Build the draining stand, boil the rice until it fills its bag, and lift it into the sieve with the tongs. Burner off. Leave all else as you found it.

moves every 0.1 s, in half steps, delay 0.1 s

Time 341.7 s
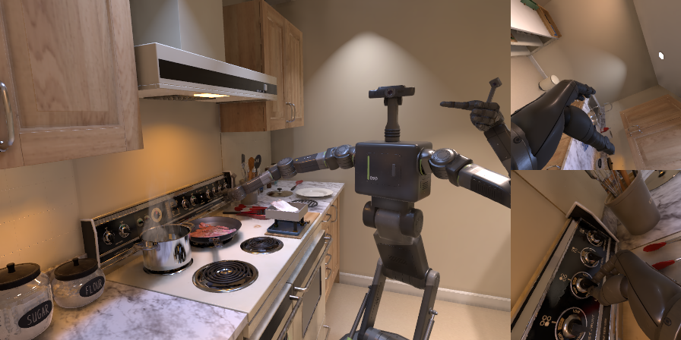C509 R436613715408518535538517591000t515538624i517551625m506545562r490543556l478541551e539572683 L641500470403483481483489598096t515512623i521394624m504394625r487393622l472396602e715576489

hold
hold
hold
Rt505524489i503481491
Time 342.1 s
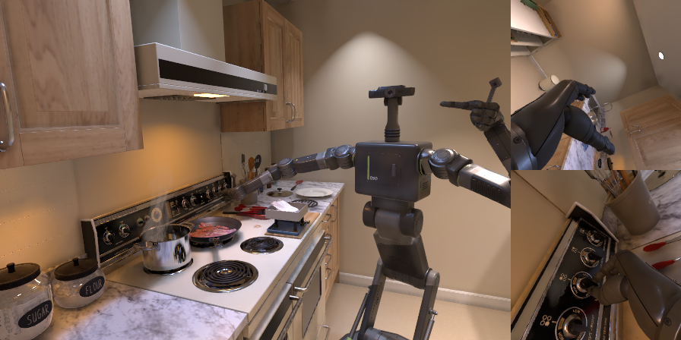C509 R436613715408518536539517591000t515538624i517552625m506545562r490543556l478541551e539572683 L641500471403483481483489598096t515512623i521394624m504394625r487393622l472396602e715576489

Rt502509497i501493497
Rt500499500i499500500
Ri499501500
Rt500498500i500501500
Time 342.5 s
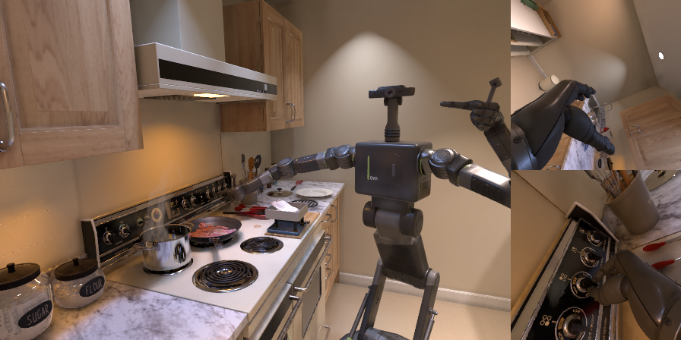C509 R436613715408518536539517591000t515536624i516553626m506545562r490543556l478541551e539572683 L642500471403483481483489598096t515512623i521394624m504394625r487393622l472396602e715576489

Rt500498500i500502500
Rt500496500i499506500m500500501r500500501l500500501
Rt500491500i498512500m500499505r500499502l500499504
Rt500488500i498518499m500497506r500498506l500499503
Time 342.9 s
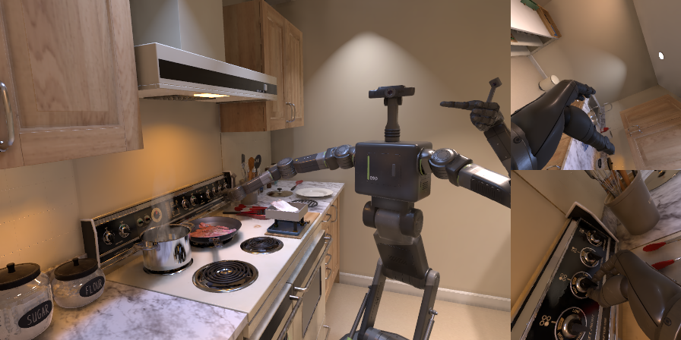C509 R436613715408518536539517591003t514533625i516557626m506545563r490543557l478541551e539572683 L641500471403483481483489598096t515512623i521394624m504394625r487393622l472396602e715576489

Rt501492500i499517499m500499504r500499504l501498505
Ri500509499m500498504l501500503
Ri500500501m500500506r500500502l500500503
R502496499t500497500i500500501l500500502
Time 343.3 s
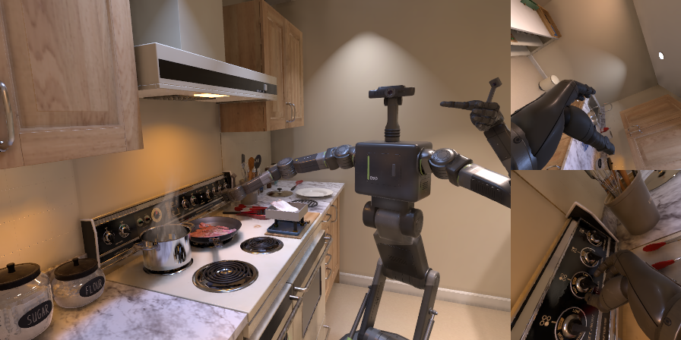C509 R436613715408518536539517591020t515523625i515574625m506543570r490541561l478540556e539572683 L641500471403483481483489598096t515512623i521394624m504394625r487393622l472396602e715576489

R513492499500504500500t500496500r500500502
R530488496t500498500m500501501r500500502l501500501
R549482480502506499500t500493500i500505500r500500502l501500501
R562474463501508497500t500489500i500510500
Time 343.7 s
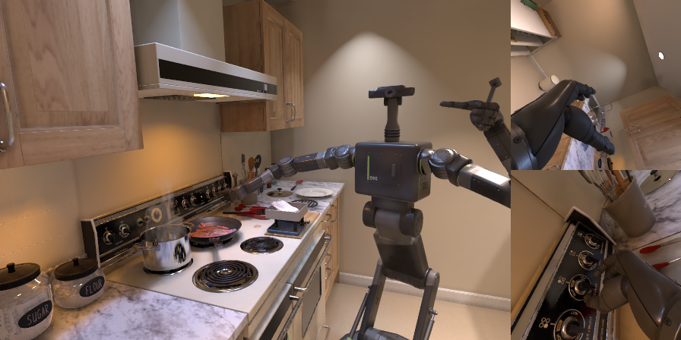C509 R440612715409518537540517590023t515520624i515574626m506543574r490541564l478540558e540571685 L641500471403483481483489598096t515512623i521394624m504394625r487393622l472396602e715576489

R568458454499514491500t500485500i500514500r500499501
R571440455499524487500r500499501l500499501
R567434460498528485500
R560442464496526486500r500500501
